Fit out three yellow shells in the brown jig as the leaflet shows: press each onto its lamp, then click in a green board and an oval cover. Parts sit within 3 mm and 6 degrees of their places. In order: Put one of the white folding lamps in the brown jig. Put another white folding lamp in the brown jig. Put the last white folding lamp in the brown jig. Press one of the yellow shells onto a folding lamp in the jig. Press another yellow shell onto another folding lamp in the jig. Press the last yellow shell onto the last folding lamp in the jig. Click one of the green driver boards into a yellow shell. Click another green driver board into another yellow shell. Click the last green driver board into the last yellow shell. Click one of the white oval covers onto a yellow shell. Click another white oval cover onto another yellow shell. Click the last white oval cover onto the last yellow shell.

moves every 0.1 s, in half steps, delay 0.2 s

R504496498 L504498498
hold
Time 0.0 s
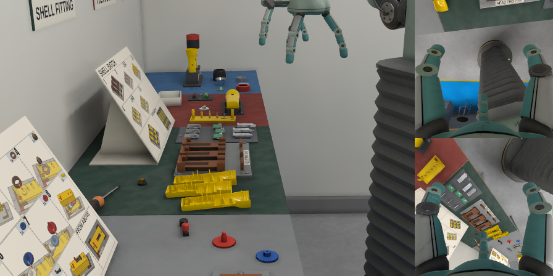C518 R551558649500600499535499406142t500418647i571541647m429541647e600485698 L556556563500600500464500593142t500582647i571459647m429459647e596506505

hold
hold
R503498500
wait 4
Rt500501500i499500500m501500500 L504498496500496500500t500499500i499501500m501501500
Rt500509500i492496500m508496500 L508506480500480500500t500491500i492505500m508505500
Rt500512500i490494500m510494500 L514518458500458500500t500488500i490506500m510506500
Rt500511500i491494500m509494500 L521536427500428500500t500489500i490505500m510505500
R503496497t500508499i491495499m509495499 L529548401500402500500t500492500i491505500m509505500
Rt500506500i491495500m509495500 L534558384500386500500t500494500i490505500m510505500
Rt500505500i491495500m509495500 L537560378500378500500t500495500i490506500m510506500e540572392
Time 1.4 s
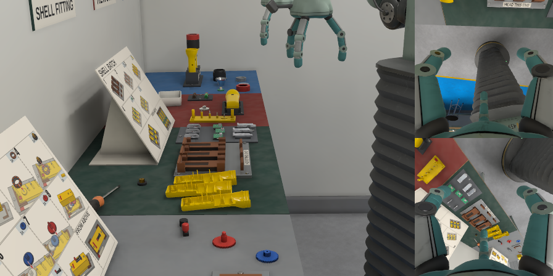C518 R551558649500600499535499406125t500430647i561535647m439535647e600485698 L558558558500600500448500585125t500571647i561465647m439465647e597508500

Rt500506500i490494500m510494500 L537562378499376501500t500495500i491506500m509506500
Rt500507500i490494500m510494500 L538560380499374501500t500493500i490506500m510506500
Rt500508500i490494500m510494500 L537562381499374501500t500492500i490506500m510506500
Rt500508500i490494499m510494499 L537560378500374500500t500492500i490506500m510506500
Rt500508500i490494495m510494495 L537562378500374500500t500492500i496502500m504502500
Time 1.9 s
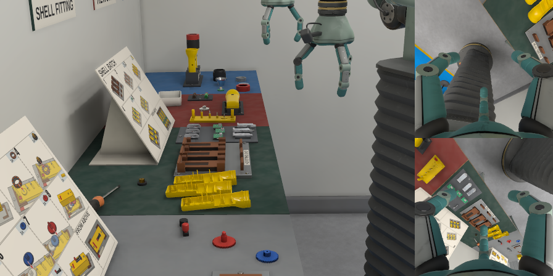C518 R551558649500600499535499407097t500439647i547527647m453527647e600485698 L564571534499600500402499520098t500561647i547473647m453473647e606522478

Rt500508500i490494491m510494491 L537562378500374500500t500492500i496502500m504502500
Rt500508500i489494487m511494487 L537562378500374500500t500491500
Rt500511494i490494490m510494490e493500496 L537560378500374500500t500501500e580570438
Rt500512491i491495494m509495494 L537560378499374499500t500492499i486508497m514508497
Rt500512489i492495498m508495498 L537562378499374499500t500496500i499500500m501500500
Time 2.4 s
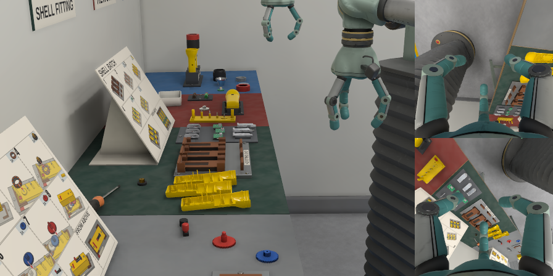C518 R551558649500600499535499406064t500452647i531518638m469518638e600485698 L571584510499600500422499437076t500549647i539478647m461478647e621535461

Rt500513491i495497500m505497500 L537562378500374500500t500490499i491505498m509505498
Ri496498500m504498500 L535560383500378500500t500499500i506497501m494497501
Rt500507497 L530552397499394501500
Rt500505499 L524540418499416499500
Rt500505500 L515524451499448501500i503498500m497498500
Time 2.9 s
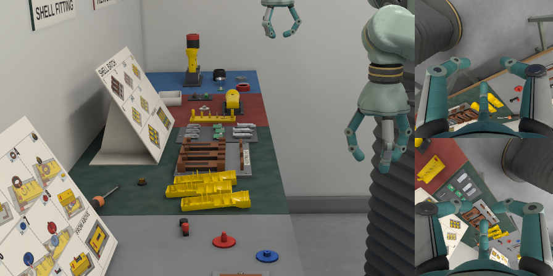C518 R551558649500600499535499406035t500471634i521512633m479512633e600485698 L578596486500600500498500400059t500541646i531482646m469482646e639548451

Rt500495501i496498498m504498498 L509510476
Rt500502500i501500500m499500500
Ri501500500m499500500
hold
hold
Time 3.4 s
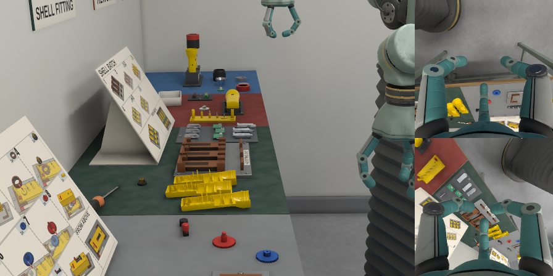C518 R551558649500600499535499406029t500473633i518510632m482510632e600485698 L581602475500600500536500407070t500543647i537479646m463479646e646553449

hold
hold
R506496500 L503496503
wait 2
R504496501 L503496500
hold
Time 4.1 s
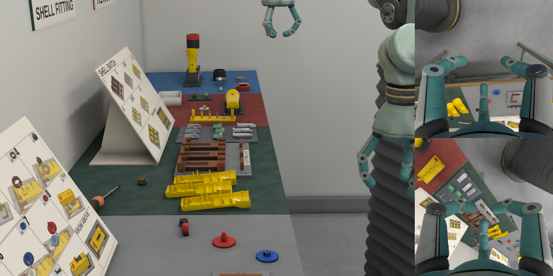C518 R551558649500600499535499406029t500477633i519511632m481511632e600485698 L581602475500600499535500406070t500543647i537479646m463479646e646553449

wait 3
R503498506
R503500511499502501500
R504504523499506501500
R505510532496508502500
R510516542494510500500
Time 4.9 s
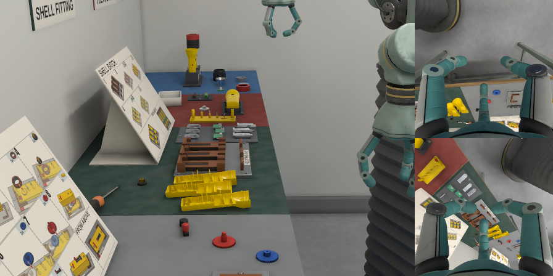C518 R551558650500600499535499406029t500477633i519511632m481511632e601485699 L581602475500600500535500406070t500543647i537479646m463479646e646552449

R510522548494510500500
R512528552493512499500e523550546
R515536552490512499500e523562549
R516546550489510498500e522576553
R519556545489508498500e519584550
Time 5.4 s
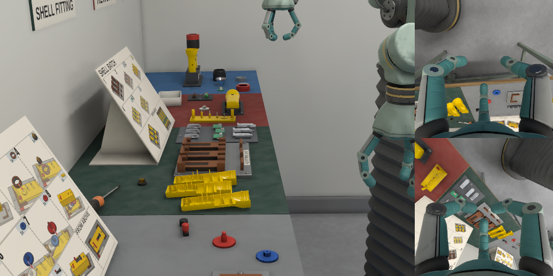C518 R552562658500600495528495404029t500477633i519511632m481511632e605491706 L581602475500600500535500406070t500543647i537479646m463479646e646553449

R518566533488506495500e510594548
R519574521487504493500e504600542
R517580505487500493500e493608534
R514584488487494493500e481616526
R510586471487490493500e469616515
